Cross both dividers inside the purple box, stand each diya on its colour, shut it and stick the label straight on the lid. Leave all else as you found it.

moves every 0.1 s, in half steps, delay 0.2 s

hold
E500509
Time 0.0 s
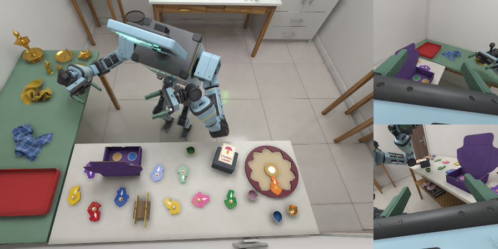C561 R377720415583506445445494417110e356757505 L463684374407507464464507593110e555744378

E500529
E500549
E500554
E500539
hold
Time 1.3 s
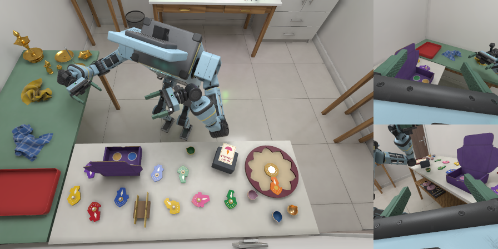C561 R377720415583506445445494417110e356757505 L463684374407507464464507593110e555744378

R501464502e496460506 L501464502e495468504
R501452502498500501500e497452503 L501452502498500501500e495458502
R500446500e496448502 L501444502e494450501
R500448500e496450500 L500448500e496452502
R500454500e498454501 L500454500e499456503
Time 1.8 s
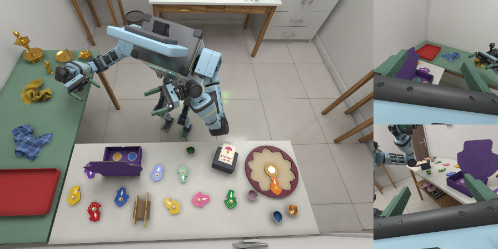C561 R377712415583506445445493417110e355749506 L463676374407507464464508593110e554737379

R500458500e501456502 L500460500e501460506
R500460500e502456504 L501460502e501460508
R500458500e501454502 L501456502e501458508
R500456500e501452502 L500454500e503456507
R500458500e502452504 L500458500e504458509
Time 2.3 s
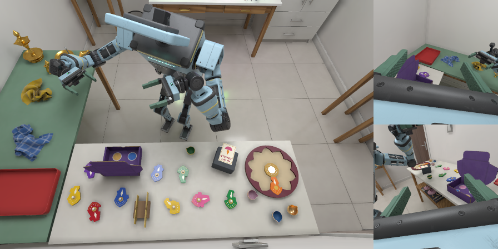C561 R377699415583506445445493417110e355736506 L463663374407507464464508593110e553725380

R500460500e502452504 L499460498e505460511
R500462500e504454505 L499464498e506462513
R500474500e507458506 L499474498e508470518
R499490498502500499500e508470507 L498490496502500499500e509484520
R499500498 L498502496
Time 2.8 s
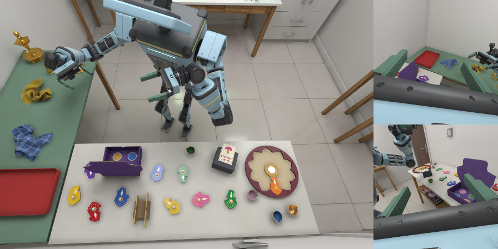C561 R377688415583506445445493417110e356723507 L463651374407506464464508593110e554713382

R499506498
hold
hold
hold
L500498500 B502500499
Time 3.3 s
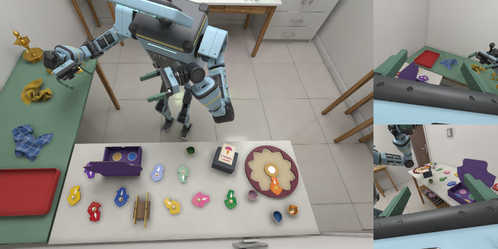C561 R377687414583506445445494417110e357720508 L463651373407507464464507593110e556712385

B511499494
B523498487
B536497480
B547496474
B556494470
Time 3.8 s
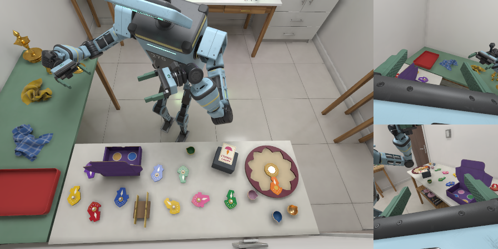C561 R374686414582506443444493418110e355720506 L459650371406507466466508594110e551711380

B562494467
B563494466
B562493465
B558494467
B551495471
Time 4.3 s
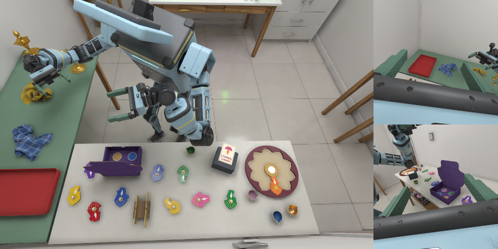C561 R349687401575506434435494425110e341720496 L428651349403507476477507597110e522711348

B542496476
B532497482
B520498489
R504496505
hold
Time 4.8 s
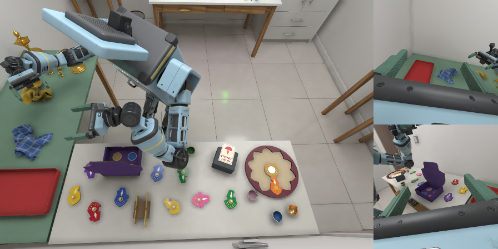C561 R326687393568506427427494432110e328719489 L400651333401507487487507599110e493711323

hold
hold
hold
hold
hold
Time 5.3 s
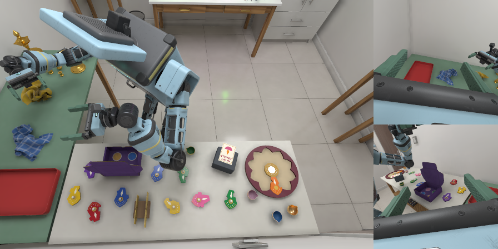C561 R325686393568506427427494432110e327719489 L399650333401507487488508599110e491711322

hold
hold
R500500500499500498460 L500502497500502500460
R502496499495504491460 L501506489497510500460
R505492496491506482460 L504512476494522499460
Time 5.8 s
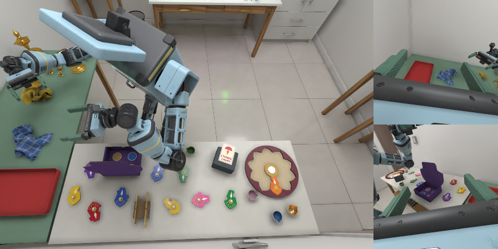C561 R324687393568506427427494432110e327719489 L398650333401507487488507599110e491711321

R507488492484510470460 L509518460494536499460
R509486488481514459460 L512524447494546502460e532514508
R509484488480518455471 L518524432497550510462e506524513
R507484489480522452500 L523522426505552516500e477526513
R504484486482526451500 L532518421513548526500e458526515
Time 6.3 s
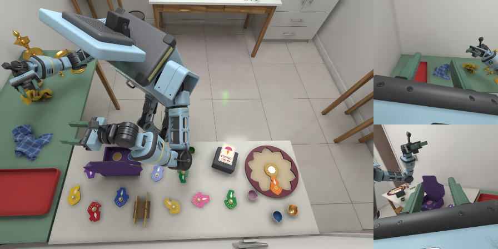C561 R326684392561484422422503438043e333728489 L400654324401507511512511599052e499714323

R502486483485532448500 L542514414524540537500
R503488478489536447500 L548506412536524543500
R502494470495540448500 L551502416545506544500
R504498463502538460500 L548496432542494538500
R510504454508530481500 L537496453537488527500
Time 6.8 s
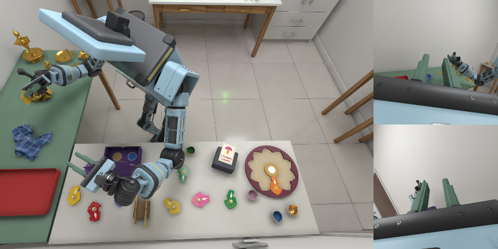C561 R327681387523452415416534458028e351743491 L410658302415475545546505589028e490721327

R515506445511524494500 L530496467530486519500
R518508442513520500500 L527500469528484516500
R529514439518518516500e398400493 L533502464532478515500
R542520431524516534500e412410465 L540504461539472518500
R556524426530514545500e429424442 L545508460544468514500
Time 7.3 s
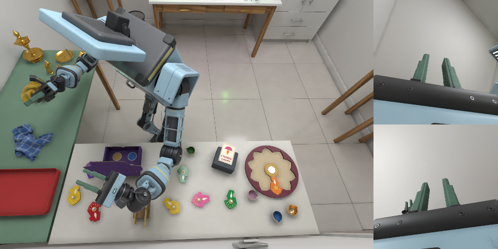C561 R331681374491456411416551483028e340733495 L420658289422442523538486592028e488732336

R566526425534514547500e443436428 L546514459547466509500
R571522434533514545500e461450418 L544516463545466505500
R564518449528510536500e475464426 L536520472537472502500
R550514463524510527500 L527518479529478498500
R544512468520510522500 L522518483526482495500
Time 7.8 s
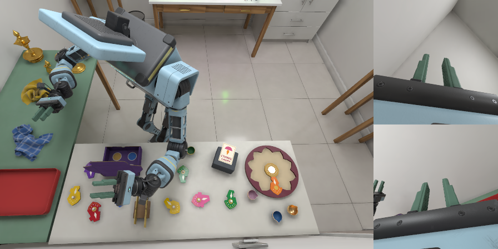C561 R346687356491478403402517506028e323715479 L431661278428435475514452587028e497743348

R545510470519510521500e501490436 L520516487523484494500
R540508473516508518500e506496439 L518516491519488495500e642406464
R532506480514506514500 L515516493516490495500e621392463
R526508482513508510500 L511520491515492493500e589400471
R526506482513508510500 L513518490515490493500e562416479
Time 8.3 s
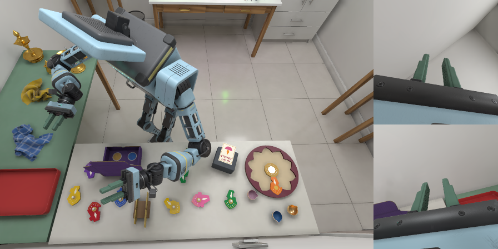C561 R358691347485494401401494515028e321710462 L438665274432446450498433574028e528731344

R526506482513506510500 L513518490515490493500e543436487
R528504483511506511500 L511518491514492492500e534444491
R534506481514508514500 L513520490517490489500e534436491
R552512469523514520500 L520540487528486481500
R570516460533518525500 L528562483539482469500
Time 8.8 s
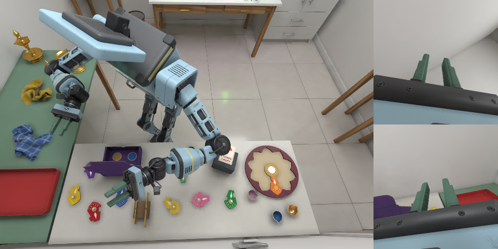C561 R366692342479504402404481520028e324708449 L441671271434458438487424564028e545710339

R567512465530516522500 L531576481543482461500
R549508474524512517500 L530584484542484457500
R526506487513508510500 L527588489540488453500
L525592490540492451500
L524596491539496449500
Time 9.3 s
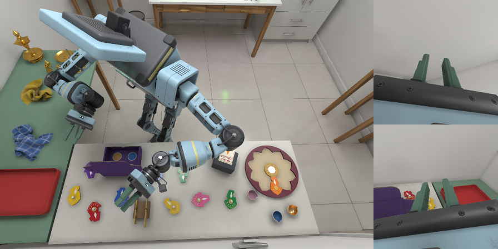C561 R381696334465521409413458524028e336703424 L448687267439500421456416533028e554685337

L521600494538500448500
L521604494538502445500
L520608497538504445500
L520608500537506443500
L520606500537508443500
